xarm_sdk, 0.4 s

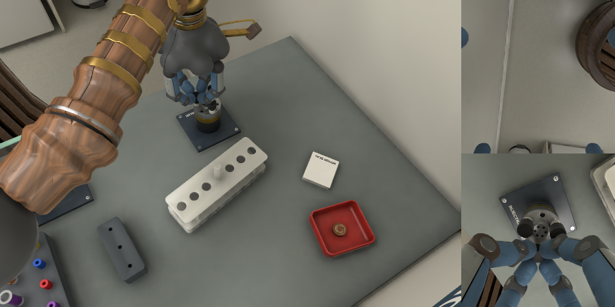R 602 -124 118, 0 0 -100, -55 -84 0, 13, tips 0 -17 178, 16 0 178, 0 16 177, -16 0 177. L 468 356 108, 1 -1 -100, 0 -100 1, 195, tips 0 110 179, 110 0 179, 0 -110 179, -110 0 179. Base. Camera 688 -595 688, -1 50 -86, 100 6 2
right.set_servo_cartesian([601.5, -124.4, 117.6, -179.8, 0.0, -33.2])
right.set_gripper_position(55)
right.move_thumb(0.0, -16.6, 177.6)
right.move_index(16.1, -0.1, 177.7)
right.move_middle(-0.4, 15.6, 177.2)
right.move_ring(-15.6, 0.4, 176.6)
left.set_servo_cartesian([467.7, 356.5, 108.3, 179.5, -0.3, 0.0])
left.set_gripper_position(850)
left.move_thumb(0.0, 109.8, 178.8)
left.move_index(109.8, 0.0, 178.8)
left.move_middle(0.0, -109.8, 178.8)
left.move_ring(-109.8, 0.0, 178.8)
base.move(0.0, 0.0, 0.0)

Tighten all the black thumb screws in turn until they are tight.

right.set_servo_cartesian([601.6, -124.3, 117.6, -179.9, 0.0, -66.4])
right.set_gripper_position(1)
right.move_thumb(0.0, -14.3, 176.4)
right.move_index(10.1, -0.1, 174.7)
right.move_middle(0.5, 11.7, 175.3)
right.move_ring(-13.6, -0.5, 175.6)
left.set_servo_cartesian([467.5, 356.8, 108.3, 179.6, -0.4, 0.0])
base.move(-0.1, 0.1, 0.0)
